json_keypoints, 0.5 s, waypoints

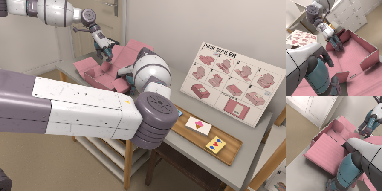R 773 -75 24, 6 0 -100, -2 100 0, 68, tips 21 13 153, 30 102 155, 6 102 154. L 821 148 93, 9 -9 -99, 2 100 -9, 19, tips 24 -30 134, 25 -84 135, 8 -54 93. Base. Camera 135 -665 641, 64 47 -60, 64 -76 9
{"right": {"points": [766.0, -74.7, 143.5, 774.1, -119.1, 23.9, 772.0, -30.8, 23.6], "thumb": [21.2, 13.3, 153.1], "index": [29.7, 101.7, 154.5], "middle": [5.6, 102.4, 154.4]}, "left": {"points": [810.0, 159.3, 211.9, 821.5, 167.5, 91.2, 820.9, 128.7, 94.8], "thumb": [24.4, -29.9, 133.7], "index": [25.4, -84.3, 135.2], "middle": [8.2, -54.1, 93.0]}, "base": [0.0, 0.0, 0.000]}

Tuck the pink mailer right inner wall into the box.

{"right": {"points": [765.1, -71.4, 130.6, 773.4, -121.4, 12.6, 771.2, -29.7, 9.2], "thumb": [21.0, 13.2, 153.2], "index": [30.1, 108.5, 154.6], "middle": [5.6, 102.7, 154.3]}, "left": {"points": [818.2, 157.5, 183.9, 829.9, 165.5, 63.2, 829.3, 127.4, 66.7], "thumb": [23.9, -31.6, 132.5], "index": [25.5, -84.5, 135.3], "middle": [8.2, -54.6, 93.3]}}
